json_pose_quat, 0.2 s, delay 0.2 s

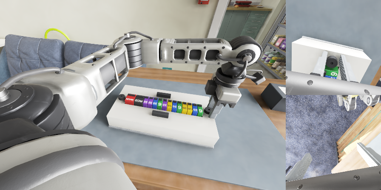R 298 -358 300, 0 0 -100, 0 100 0, 110. L 475 132 87, 0 0 -100, -81 -59 0, 30. Base. Head 49 40. Camera 96 64 412, 51 58 -64, 75 -66 0
{"right": {"position": [0.298, -0.358, 0.300], "rotation": [0.000, 0.000, -1.000, 0.001], "gripper": 0.110}, "left": {"position": [0.475, 0.132, 0.087], "rotation": [0.000, 0.890, -0.455, -0.001], "gripper": 0.030}, "base": [0.000, 0.000, 0.000], "head": [0.850, 0.699]}

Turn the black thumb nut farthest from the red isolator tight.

{"left": {"position": [0.466, 0.147, 0.087], "rotation": [0.002, 0.890, -0.456, 0.000]}, "head": [0.848, 0.699]}
